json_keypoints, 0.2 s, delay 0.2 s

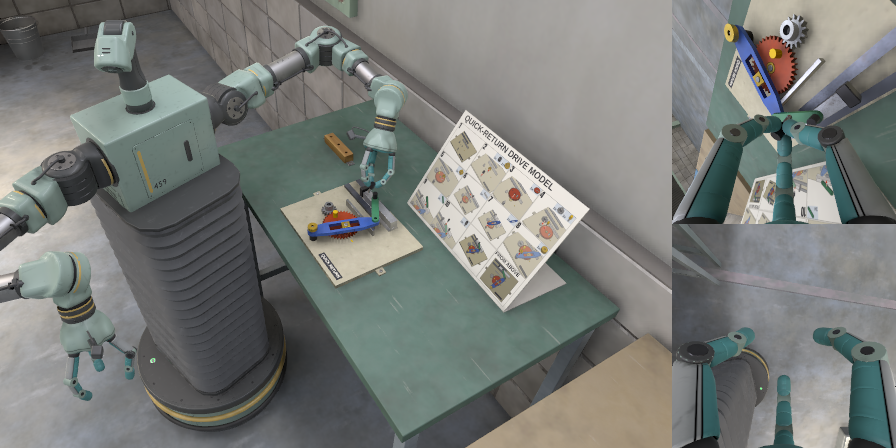R 421 -393 135, 30 -15 -94, -60 -79 -7, 75, tips 0 -46 147, 39 23 146, -39 22 146. L 385 437 112, 20 -51 -83, -76 45 -46, 8, tips 0 7 145, 11 -6 146, -14 -7 146. Base. Camera 1114 -440 1057, -51 51 -70, 71 70 -1
{"right": {"points": [385.3, -375.0, 247.9, 450.0, -355.0, 138.0, 392.7, -430.3, 131.6], "thumb": [0.0, -45.8, 146.9], "index": [39.4, 22.6, 146.4], "middle": [-39.0, 22.4, 146.4]}, "left": {"points": [360.6, 498.4, 212.1, 374.1, 443.2, 105.5, 395.4, 430.5, 118.5], "thumb": [0.0, 6.9, 145.3], "index": [11.5, -5.8, 146.4], "middle": [-14.4, -7.5, 146.2]}, "base": [0.0, 0.0, 0.000]}

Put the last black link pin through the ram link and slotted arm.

{"right": {"points": [385.3, -374.9, 247.9, 450.1, -354.6, 138.1, 392.5, -430.3, 131.5], "thumb": [0.0, -45.8, 147.0], "index": [39.8, 22.7, 146.5], "middle": [-39.2, 22.6, 146.4]}, "left": {"points": [390.1, 463.6, 210.2, 419.0, 411.4, 105.6, 429.5, 398.6, 116.8], "thumb": [0.0, 5.5, 145.2], "index": [0.6, -3.6, 141.4], "middle": [-3.6, -5.5, 141.4]}, "base": [-0.1, 0.1, 0.000]}
